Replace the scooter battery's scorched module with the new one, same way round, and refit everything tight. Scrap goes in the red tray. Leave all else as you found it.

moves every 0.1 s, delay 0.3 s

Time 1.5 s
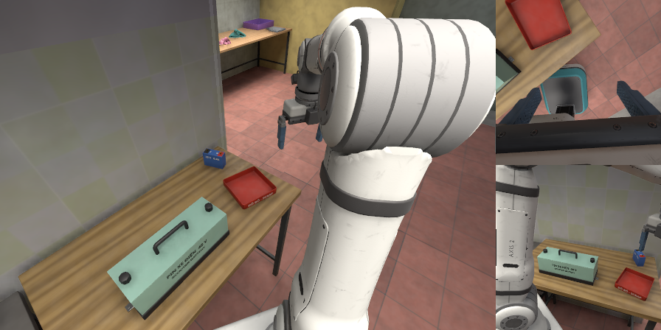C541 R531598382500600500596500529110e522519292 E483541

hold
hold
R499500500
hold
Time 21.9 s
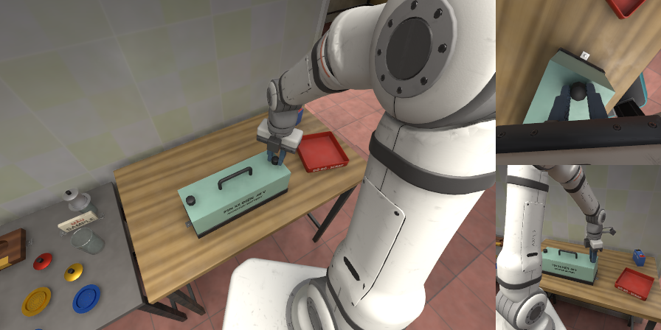C552 R514636355500600499593500463023e530517286 E508553

R500500500501444500500
R500500500501444500500
R500500500500444499500
R500500500500444499500
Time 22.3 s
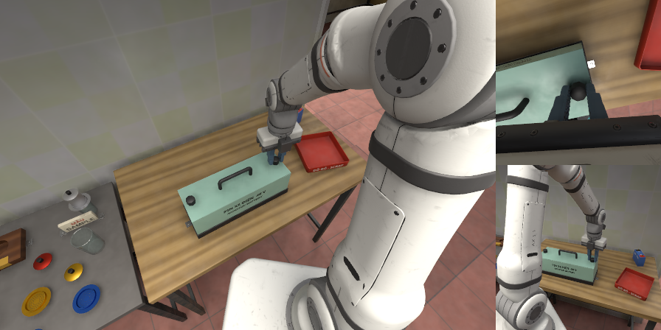C552 R514636355500600499585501553023e530517286 E508553

R500500500500445499500
R500499500500445499500
R500499500501444500500
R500499500501444500500
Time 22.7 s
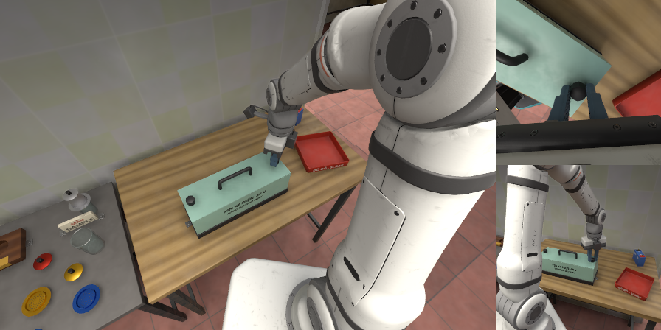C552 R514636355500600499529501596023e530517286 E508553

R500498500500445499500
R500498501500445499500
R500499501500444500500
R500499500500444500500
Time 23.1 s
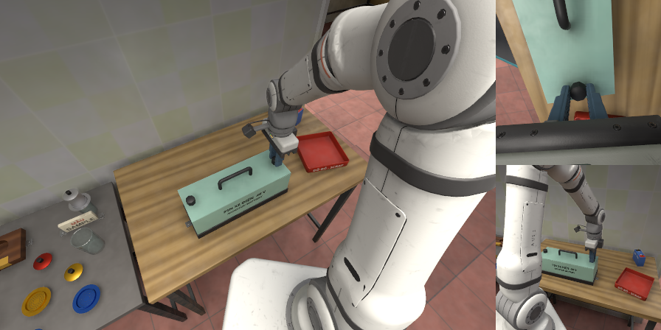C552 R515635355500600500449500586023e530517286 E508553

R500499500500448500500
R500499500500468500500
R500499500500488500500
hold
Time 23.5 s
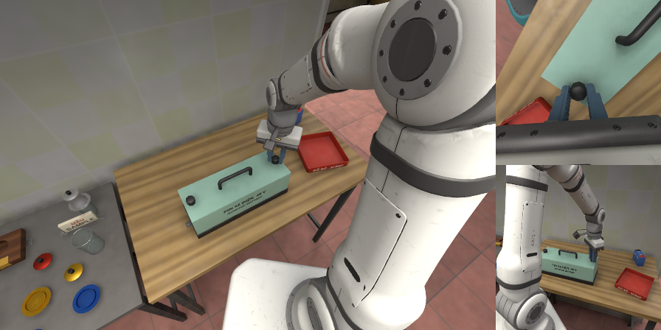C552 R514635355500600500401500512023e530517286 E508553

hold
R500493500
R501487500500502500500
R505483499500506500500
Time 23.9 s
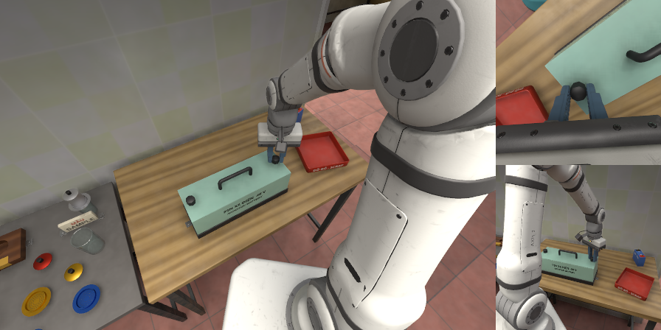C552 R514635355500600500400500501023e530517285 E508553

R511485499500513500500
R524495498500527500500
R536508497500541500500
R543520497500547500500
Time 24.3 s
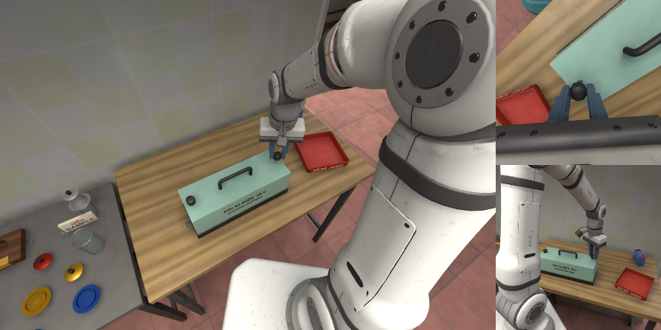C552 R516629355500600500400500508023e531516282 E508553

R544529497500549500500
R538539497500549500500
R529546497500548499500
R518548498500544499500
